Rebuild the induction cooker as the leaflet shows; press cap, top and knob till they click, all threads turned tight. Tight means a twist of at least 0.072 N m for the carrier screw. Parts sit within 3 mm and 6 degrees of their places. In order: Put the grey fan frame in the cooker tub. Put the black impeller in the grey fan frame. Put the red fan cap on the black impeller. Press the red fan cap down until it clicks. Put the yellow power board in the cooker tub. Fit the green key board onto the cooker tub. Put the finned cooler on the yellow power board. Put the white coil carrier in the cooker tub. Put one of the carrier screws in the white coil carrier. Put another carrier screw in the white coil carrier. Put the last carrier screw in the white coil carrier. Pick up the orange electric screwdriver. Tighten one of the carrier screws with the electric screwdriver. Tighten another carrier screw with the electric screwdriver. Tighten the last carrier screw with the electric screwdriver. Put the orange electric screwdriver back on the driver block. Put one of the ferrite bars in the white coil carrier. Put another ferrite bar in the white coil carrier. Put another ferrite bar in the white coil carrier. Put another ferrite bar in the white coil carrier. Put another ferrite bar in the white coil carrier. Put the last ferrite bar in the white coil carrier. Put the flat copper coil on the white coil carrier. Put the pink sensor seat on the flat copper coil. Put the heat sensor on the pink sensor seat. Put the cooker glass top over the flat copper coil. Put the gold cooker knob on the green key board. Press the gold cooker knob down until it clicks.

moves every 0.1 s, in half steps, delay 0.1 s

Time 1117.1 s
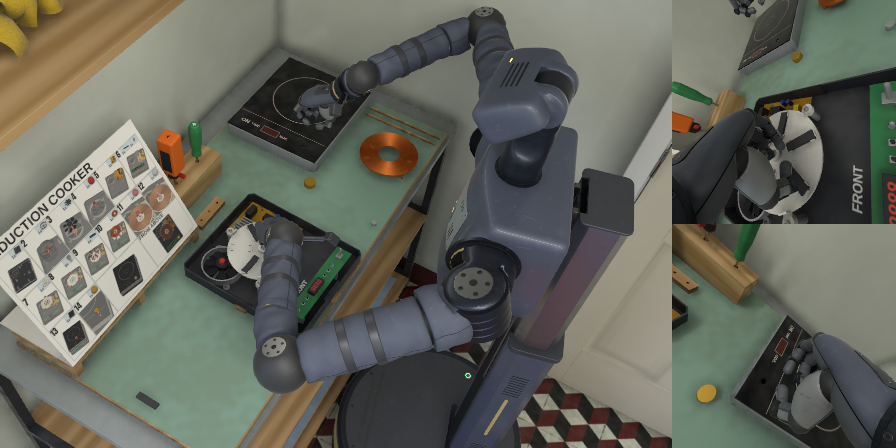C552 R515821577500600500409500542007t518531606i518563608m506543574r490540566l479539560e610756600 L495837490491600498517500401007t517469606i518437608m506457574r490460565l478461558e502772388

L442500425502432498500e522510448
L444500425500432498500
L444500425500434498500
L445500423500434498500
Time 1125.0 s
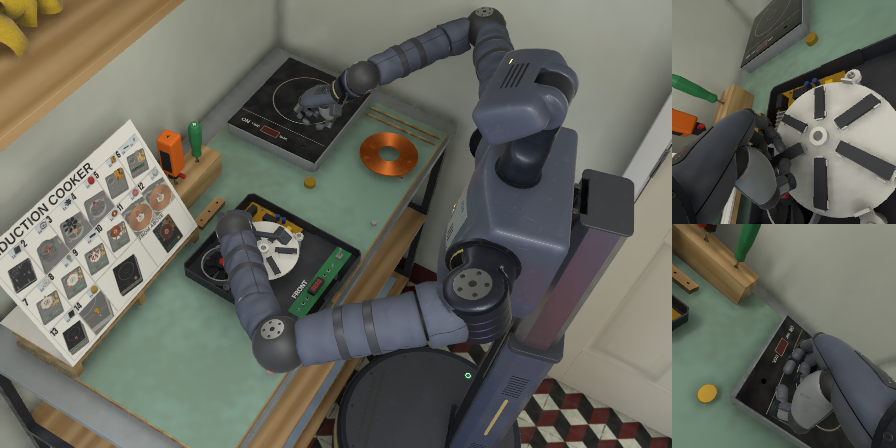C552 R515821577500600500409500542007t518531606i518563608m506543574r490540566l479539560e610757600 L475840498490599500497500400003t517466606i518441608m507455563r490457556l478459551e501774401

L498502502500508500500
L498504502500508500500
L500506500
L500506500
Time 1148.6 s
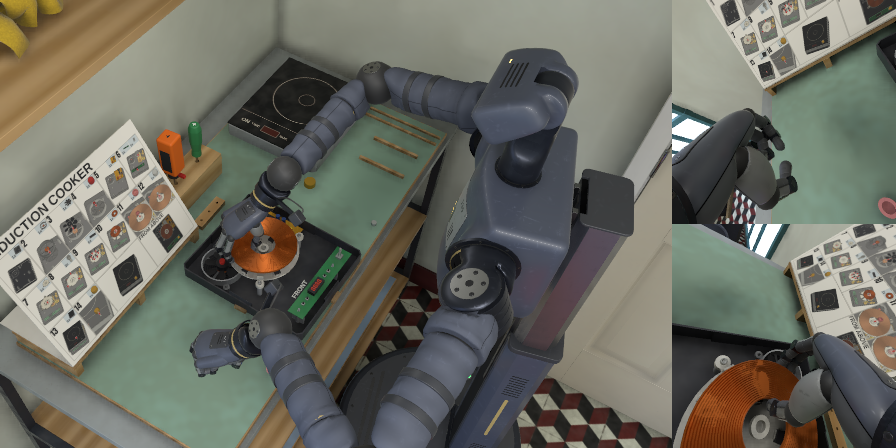C552 R477836492499600498412498452042t515518624i524575625m506575625r490542556l478542551e548774567 L472821415500600499598500480006t517469606i518437608m506457574r490460566l478461559e534759340

R500508500
R500508500
R502508500t504529492m499487497r500501500
hold
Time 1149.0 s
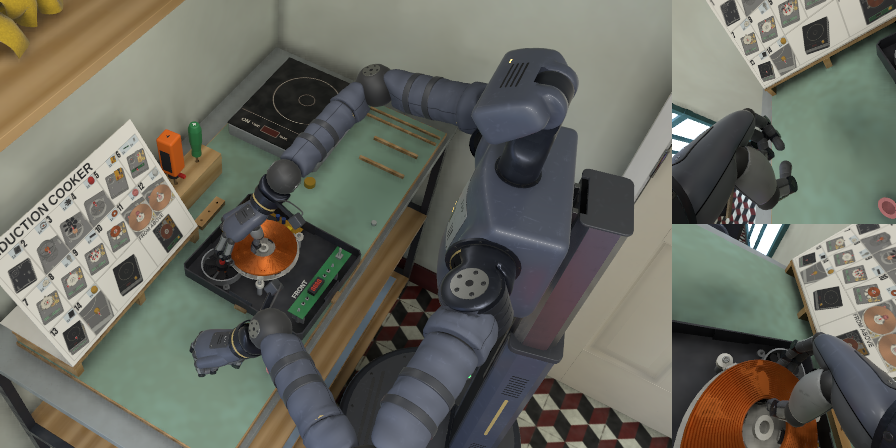C552 R477839492499600498412498452042t515518624i524575625m506575625r490542556l478542551e548775567 L472821415500600499598500480006t517469606i518437608m506457574r490460566l478461559e534759340

R502502500
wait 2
Li500500501
Lt501505506i499494508m499500507
Lt501516515i498481515m499495525
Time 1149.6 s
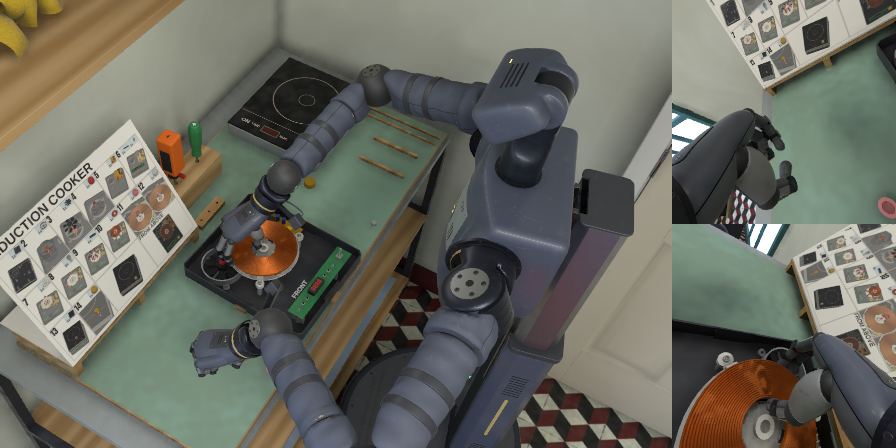C552 R477839492499600498412498452042t515518624i523575625m505575625r490543556l478542551e548776567 L472821415500600499598500480006t517469606i518437608m506457574r490460566l478461559e534759340

Lt500532517i504466515m498470545
Lt500536510i506466507m497448541
Lt499525502i505482501m499450524
Lt497512498i504492498m503468504
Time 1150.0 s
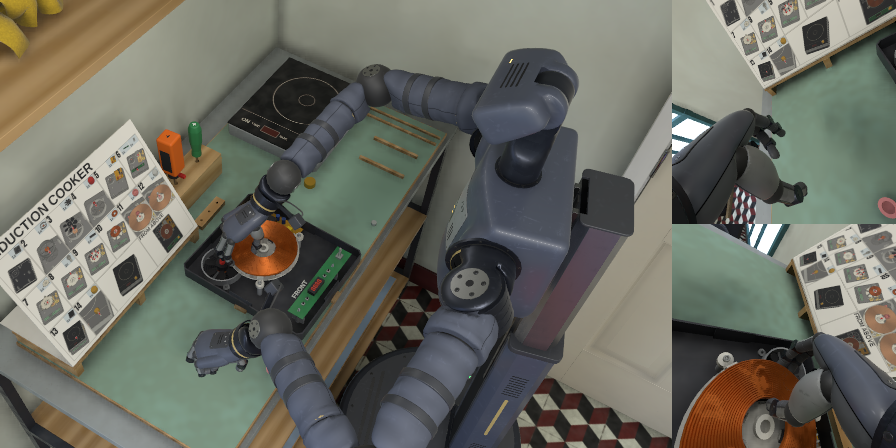C552 R477839492499600498412498452042t515518624i523575625m505575625r490543556l478542551e548776567 L472821415500600499598500480069t518500625i520402626m503429620r490460566l478461559e534759340

Rt502529492 Lm503484499
hold
R500498500
hold
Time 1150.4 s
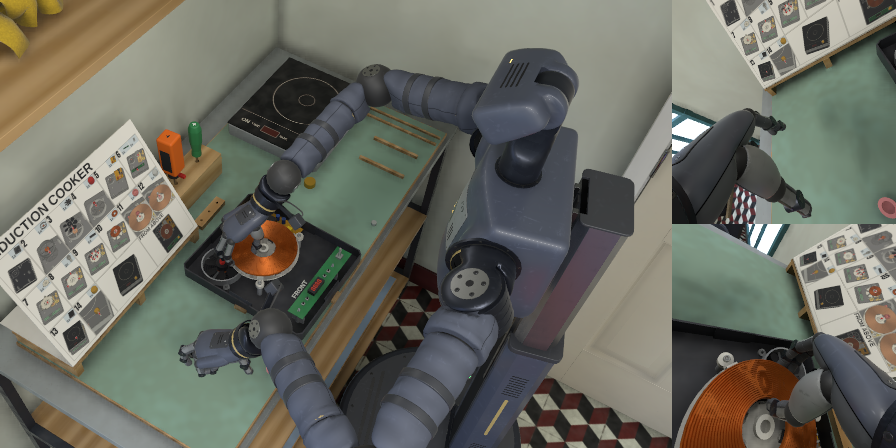C552 R477839492499600498412498452042t515518624i523575625m505575625r490543556l478542551e548776567 L472821415500600499598500480096t515512623i523398625m506396625r490460566l478461559e534759340

hold
hold
R500500500t502522495i499489498m501490497 L515508506500502500500t500497501i500502500m500505500
Rt500508499i500496499m500496499 L529516513500504500500t500489501i500510500m500513500
Rt500499500i500501500m500501500 L536522518500506500500t500489501m500513500
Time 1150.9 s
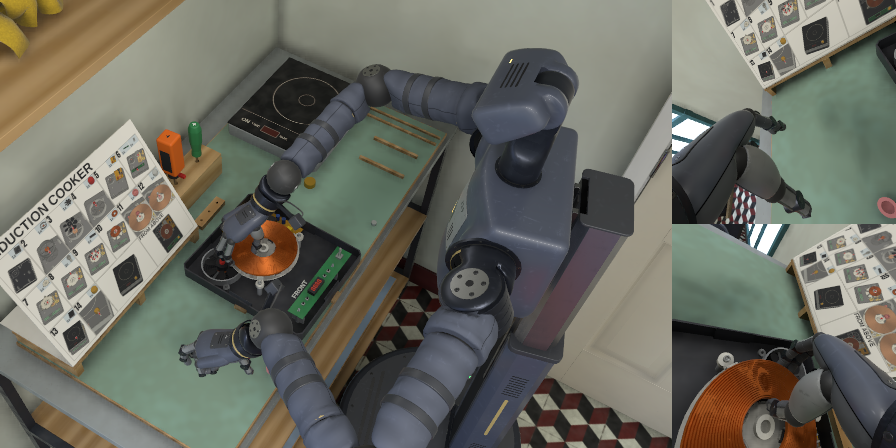C552 R477839492499600498412498452042t515518624i523575625m506575625r490543556l478542551e548776567 L473822416500600499598500480096t515511623i523400626m506395625r490460566l478461559e534759340

Rt500498500i500502500m499502500 L536522518500508500500t500488500m500513500
Rt500497500i500503500m500503500 L538524519502508500500t500489500i500507499m500512500
R502496502i500503500m500503500 L538522519500508500500t500488500i500510500m500512501
R503478506500502500500t500498500m500502500 L538522519500506500500t500488500i500511500m500512500
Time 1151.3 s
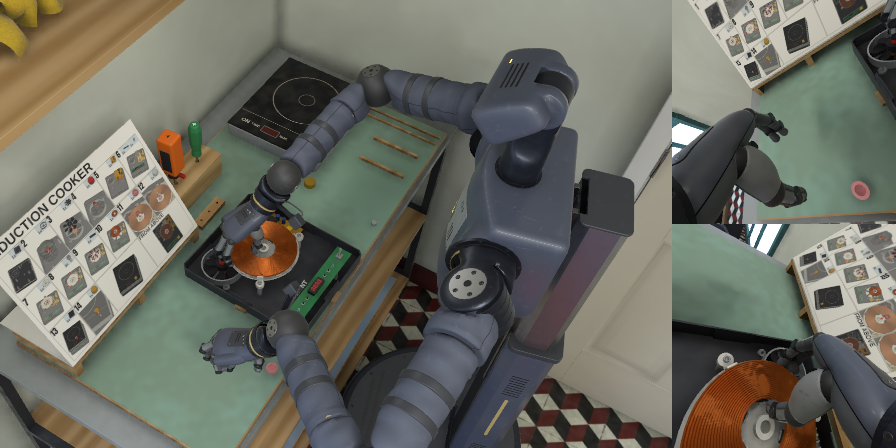C552 R477839492499600498412498452047t515516624i524578625m505578625r490543556l478542551e548776567 L480827419500600500597500475069t515496624i523410626m506413625r490460566l478461559e535761340

R506458515500506502500t500498500i500499500m500499500r500499502l500499502 L538522521500506500500t500489500i500511500m500512500
R517452542500514500500t500499500i500499500l501498503 L538524519500508500500t500490500i500511500m500512500
R532458572500522500500t501500500m501499500r500498506l501497504 L538524519500508500500t500491500i500511500m500505500
R542468591500528500500t500501500r500499504l501498503 L538524519500506500500t500496500i500506500m500504500
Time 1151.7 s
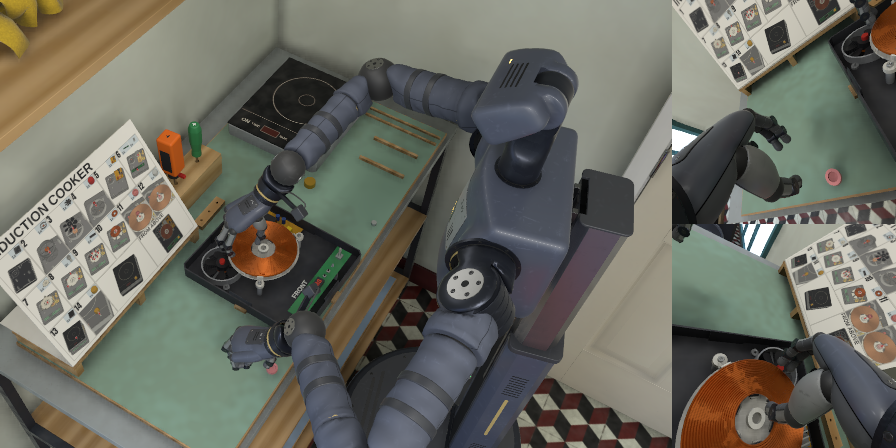C552 R479832496499600498410498457050t515513624i524579625m505579625r490542558l478541553e550773571 L488832423500600500595500470040t515482625i523425626m506428625r490460566l478461559e535763341

R547478600500530498500l500499505e567480562 L536524518500506500500t500497500i500504500
R546484602500530498500t500501500r500500502l500501503e570480556 L526526515500506498500t500499500
R545484600500532498500r500500502l500501503e572478553 L519528510500504498500t500494499i500504499m500503499r500500499l500500499
R545484598500532498500r500500502 L511524505500502500500t500497500i500500499m501500500r500500501l501500500
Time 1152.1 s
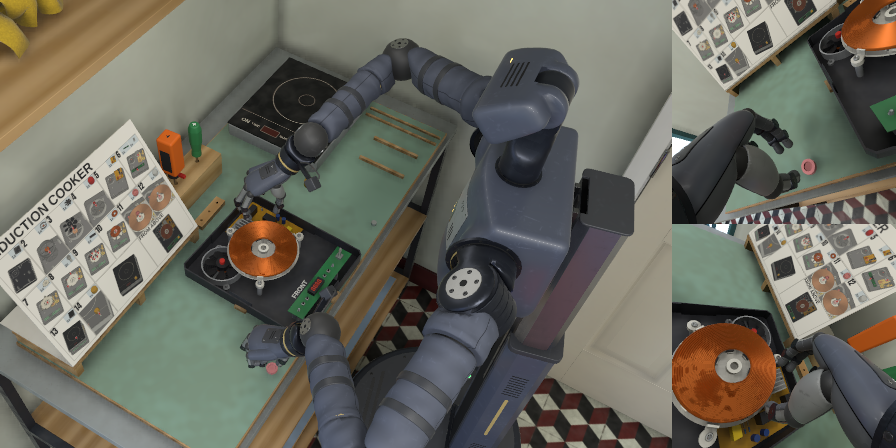C552 R488826517498600498403498477049t515514624i524579625m506579625r490541562l478539558e565769584 L496837427500600500594500465029t515477625i523432626m506432625r490460566l478461559e534767342

R543482600502530498500r500500502 L508522503t500499500i500499500m500499500r500500501
R545482600502530498500r500500502 L504522500
R545484600500532498500 L502522500
R545484600500532498500 L502514500
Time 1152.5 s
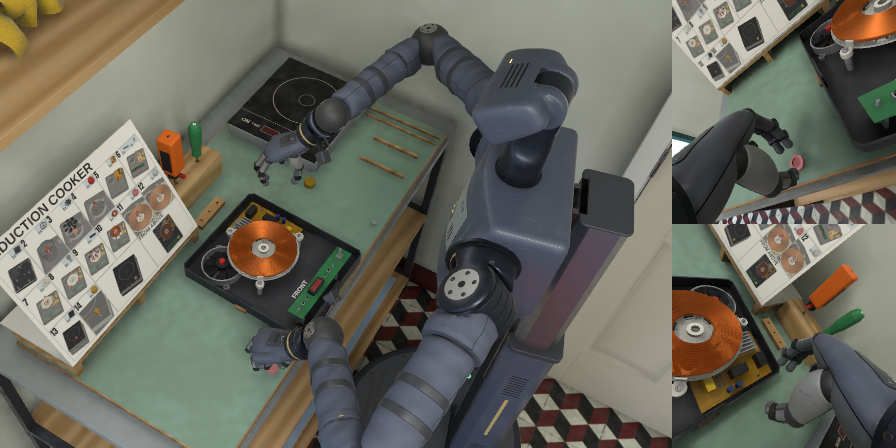C552 R497823538499600499400499500049t515514624i524579625m506579625r490541565l478540559e581765594 L497842428500600500593500464027t515474624i523432625m506432625r490460566l479461559e534769343

R545484600502532498500
R545482600502532500500e577470517
R545484600500530498500e573468513
R543486596500528498500e570472508
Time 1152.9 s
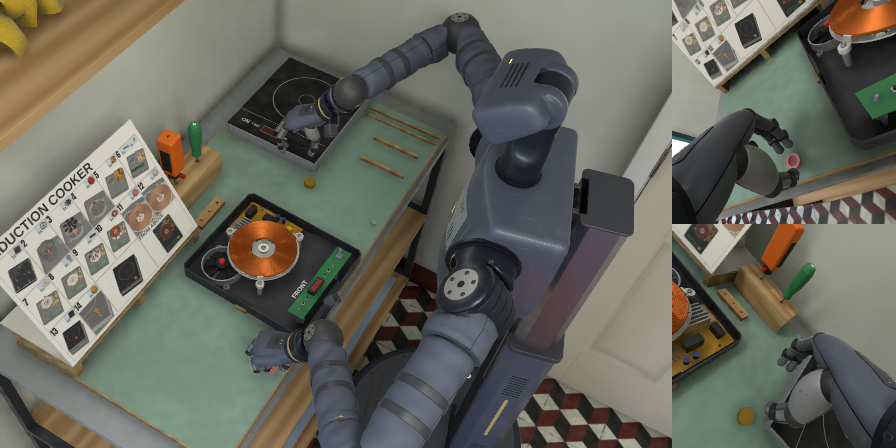C552 R507819559499600500403499524049t515514624i524579625m506579625r490541565l478540559e598759599 L497844428500600500593499464027t515474624i523432625m506432625r490460566l479461559e534770343

R538494585500526498500e558476505
R526510557502518500500e534492500
R511524527502510500500e512504499
R503522510e502504500
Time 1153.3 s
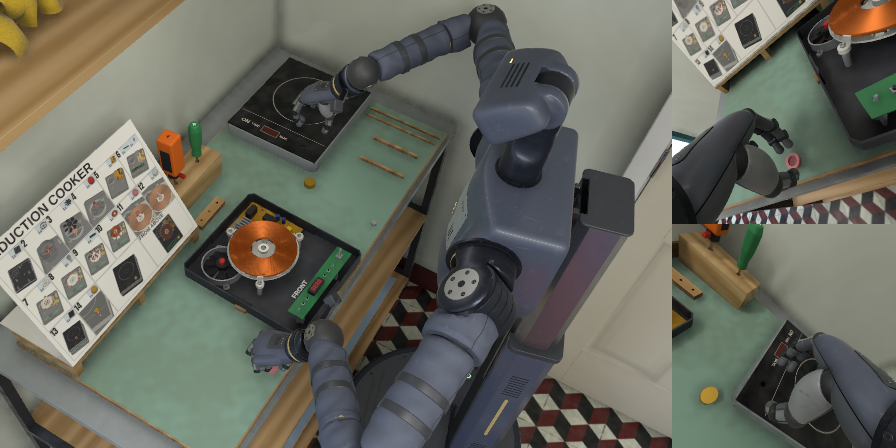C552 R514818577499600500409499541049t515514624i524579625m506579625r490541565l478540559e610755600 L498844428500600500593500464027t515474624i523432625m506432625r490460566l479461559e534770343

R500510502
hold
hold
L500508500500502500500
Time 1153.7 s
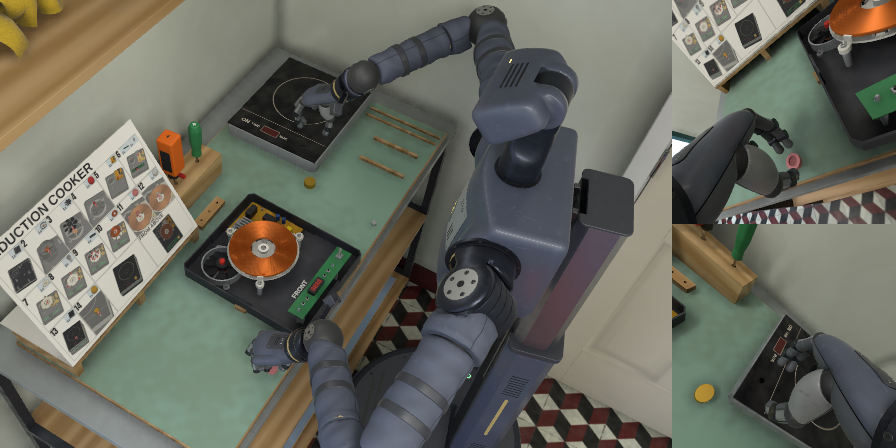C552 R515821578499600500410499543049t515514624i524579625m506579625r490541565l478540559e610755600 L497844428500600500593499464027t515474624i523432625m506432625r490460566l479461559e534770343

L498518498
L498524498502502500500
L498520500
L500512500
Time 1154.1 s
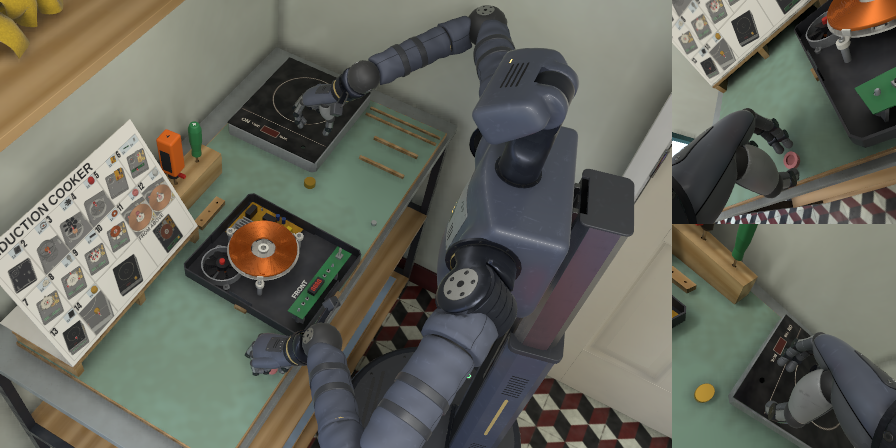C552 R515821578500600500410499543049t515514624i524579625m506579625r490541565l478540559e610755600 L497847428500600500593500463027t515474624i523432625m506432625r490460566l479461559e534771343

hold
L500500500
Lt500496500i500504500m500504500
Lt500495500i500505500m500505500
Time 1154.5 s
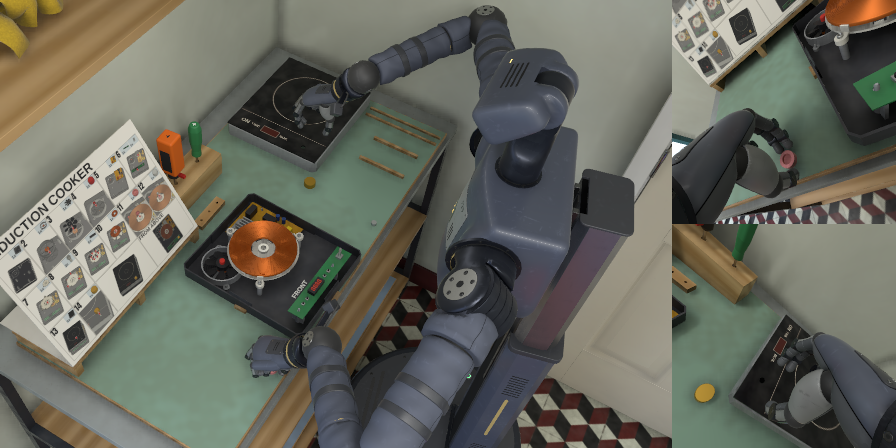C552 R515821578499600500410499543049t515514624i524579625m506579625r490541565l478540559e610755600 L497848428500600500593500463027t515474624i523432625m506432625r490460566l479461559e534772344

Lt500495500i500505500m500505500
Lt500496500i500505500m500505500
Lt500501500m500501500
Lt500496499i500502499m500502499r500500499
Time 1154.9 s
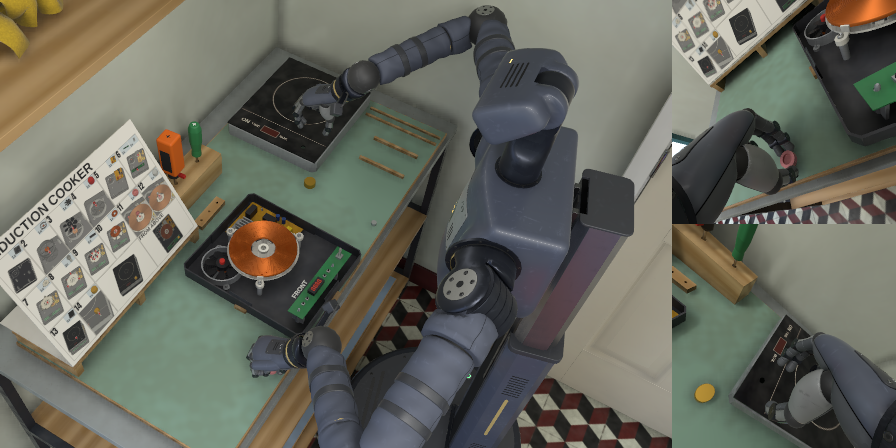C552 R515821578499600500410499543049t515514624i524579625m506579625r490541565l478540559e610755600 L497848428500600500593500463018t515471625i524438626m506437626r490460566l479461559e534772344

Lt501491497i499502498m500502498r500500497l500500497
Li500501499
Lt501491498i500503499m500504499r500500497
Lt500493499i499505499r500500497l500500498
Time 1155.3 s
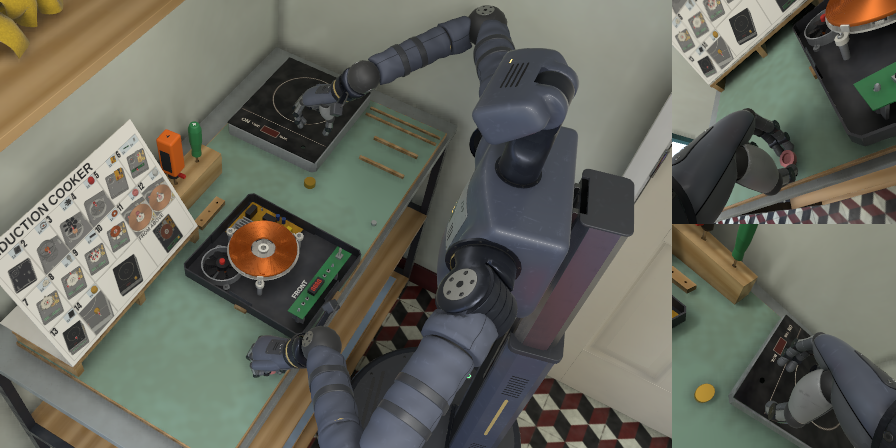C552 R515821578499600500410499543049t515514624i524579625m506579625r490541565l478540559e610755600 L497848428500600500593500463017t515469624i524437625m506436625r490460564l479460557e534772344

Lt500494499i499505499l500500498
L500496500r500500497l500500498
L500476500t501492498i500503499r500500497l500499498
L500454504e496478496
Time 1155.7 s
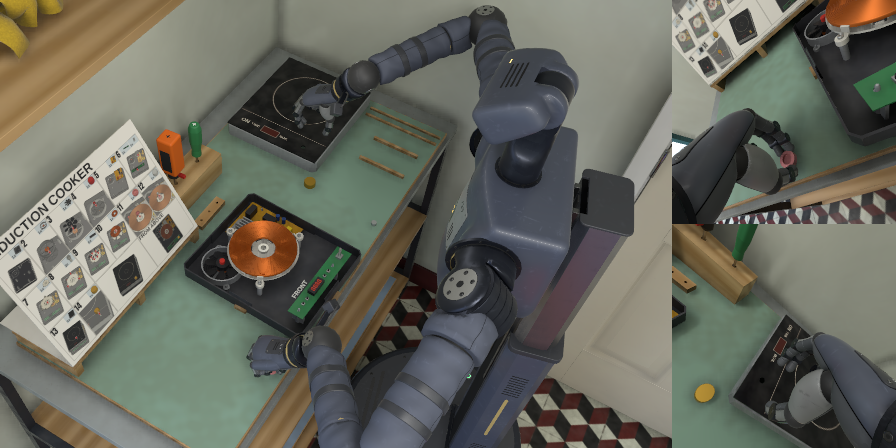C552 R515821578499600500410499543049t515514624i524579625m506579625r490541565l478540559e610755600 L497848428500600500593500463017t515470624i524439625m506437626r491460561l479460555e534772344

L498436518500502500500e488476501
L496428534r499499499l500499499e477484511
L493436560500506500500
L490454581498508500500
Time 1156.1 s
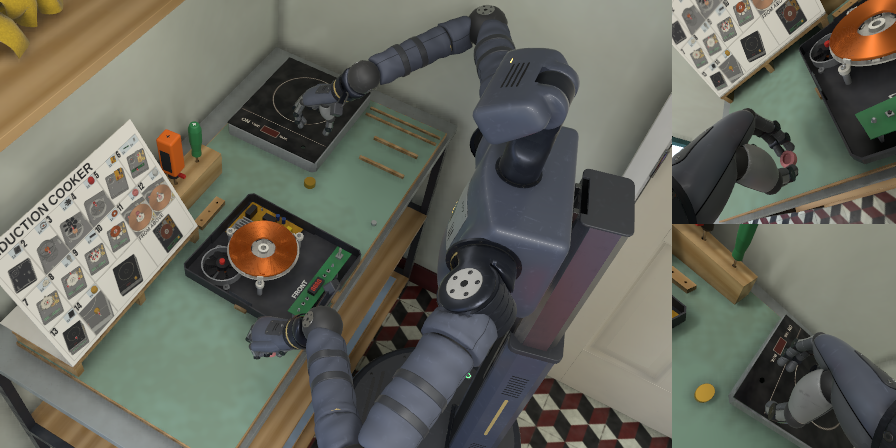C552 R515821578499600501410499543049t515514624i524579625m506579625r490541565l478540559e610755600 L496836431500600501593500463016t515469624i524438625m506437626r490460558l479459553e532768344

L489476597498508500500t500493498r500498499
L488490605500508500500
L487496607500508500500e434526597
L490496606500508500500
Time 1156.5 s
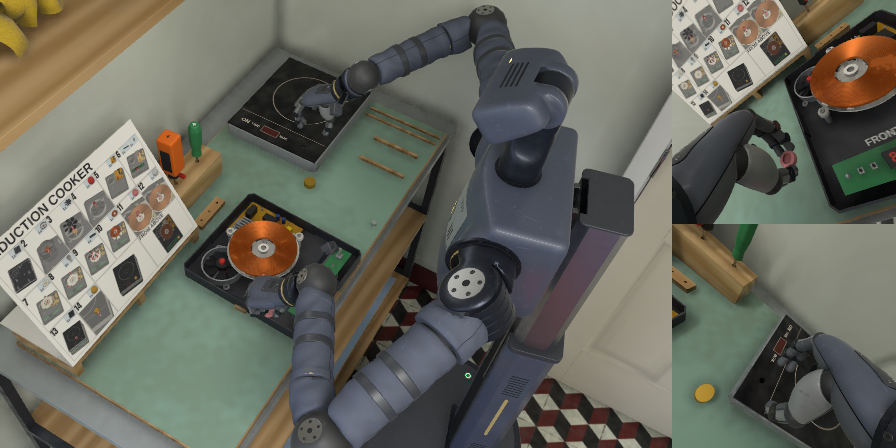C552 R515821578500600501410499543049t515514624i524579625m506579625r490541565l478540559e610755600 L494829451500600500590500457016t515469624i524438625m506437626r490458557l478459552e518774359

L490496606500508500500
L490498606500508500500
L488498605500508500500
L488498603502508500500e475508598
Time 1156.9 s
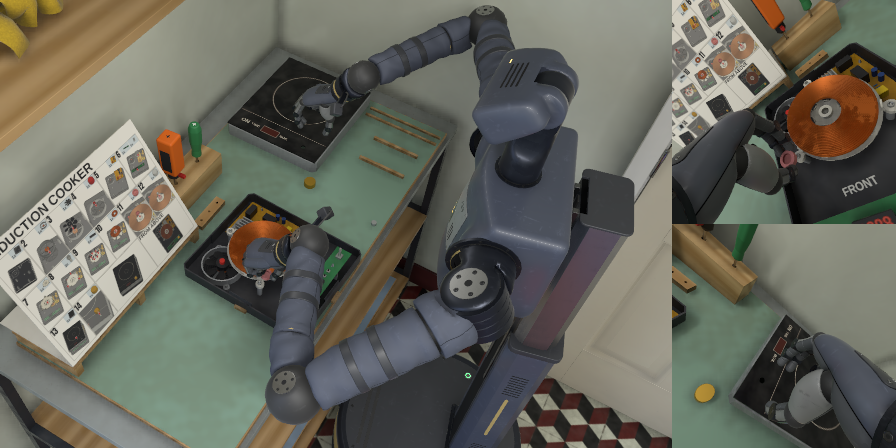C552 R515821578500600501410499543049t515514624i524579625m506579625r490541565l478540559e610755600 L491829476501600499587499451017t515469624i524439625m506437626r490457557l478459552e507778381

L489502597502506502500e481504590
L492506586500506502500e489504579
L495518556
L497528524502502500500
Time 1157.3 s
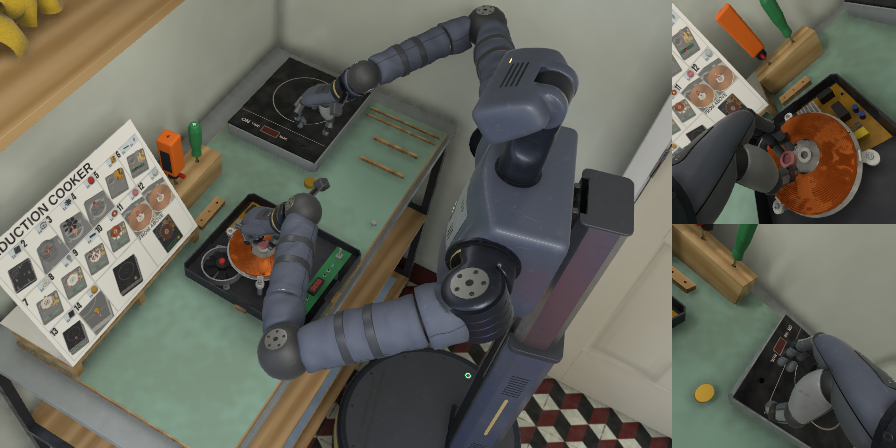C552 R515821578499600500410499543049t515514624i524579625m506579625r490541565l478540559e610755600 L489830496500600499585499447017t515469624i524439625m506437626r490457557l478459552e503780400

L500522504
hold
L500500498
hold
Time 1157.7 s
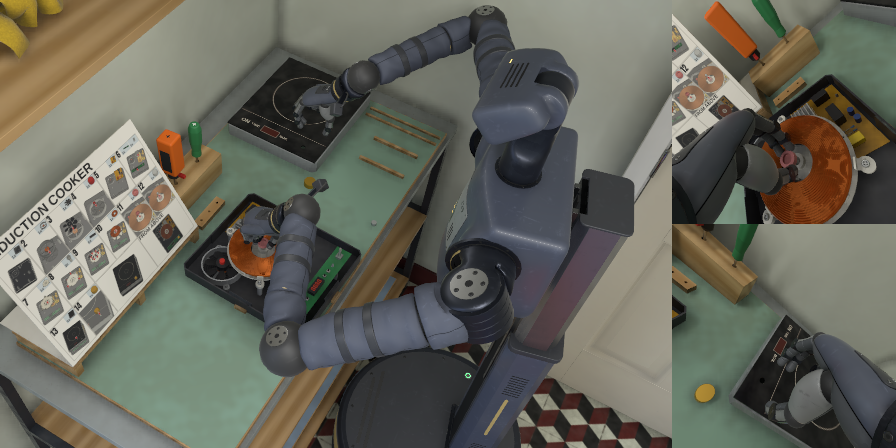C552 R515821578500600501410499543049t515514624i524579625m506579625r490541565l478540559e610755600 L489833497500600500585500447017t515469624i524439625m506437626r490457557l478459552e504782403

L500502500
L500504502
L500506502500502500500
L502510502
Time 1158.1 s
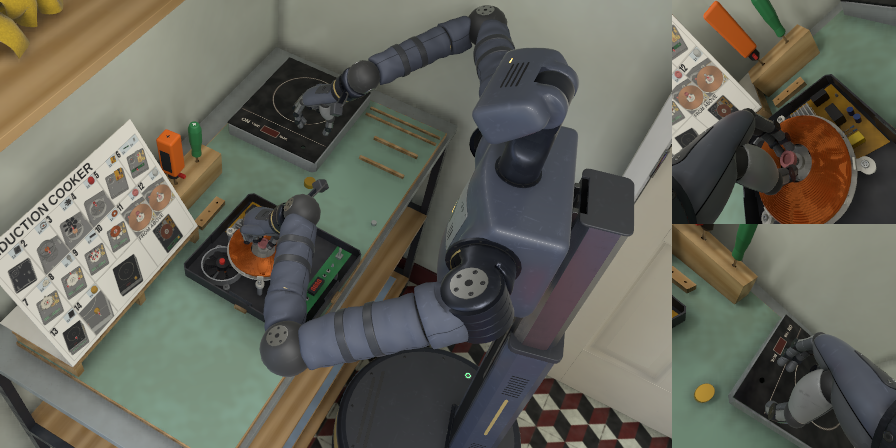C552 R515821578499600500410499543049t515514624i524579625m506579625r490541565l478540559e610755600 L489834498500600500584500446017t515469624i524439625m506437626r490457557l478459552e504782403

L500512500
L500512500
L500510500m500505498
L500510500
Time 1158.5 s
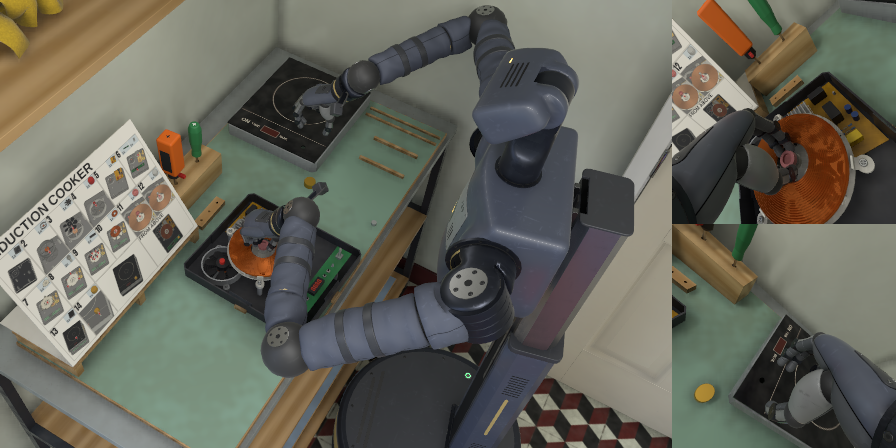C552 R515821578499600500410499543049t515514624i524579625m506579625r490541565l478540559e610755600 L489836498500600500584500446017t515469624i524439625m506437626r490457557l478459552e504783403

L500508500
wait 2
Lt500494499i499502500m500503499
Lt500498500i500501500m500501500
Lt500501500i500499500m500499500
Lt500502500i500498500m500498500
Lt500502500i500497500m500497500
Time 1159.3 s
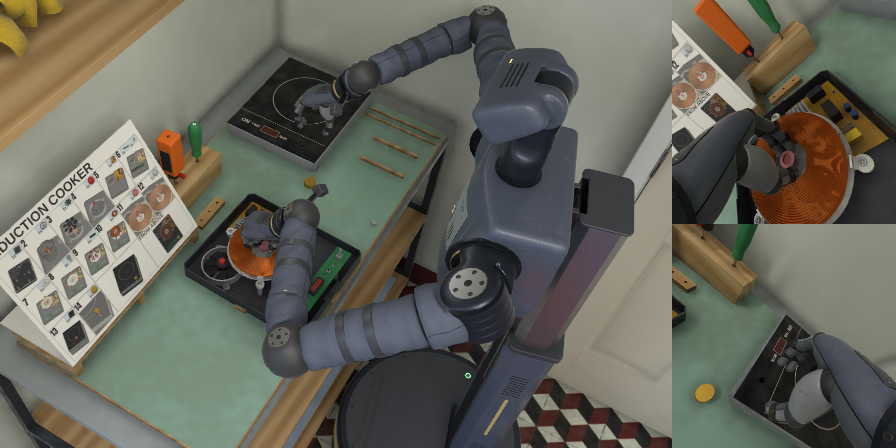C552 R515821578499600500410499543049t515514624i524579625m506579625r490541565l478540559e610755600 L489838498500600500584500446020t515471625i524437625m506436625r490457557l478459552e505784403

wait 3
L500498500
L500484500
L500468500
L500462500i500499500r500501502l500501502
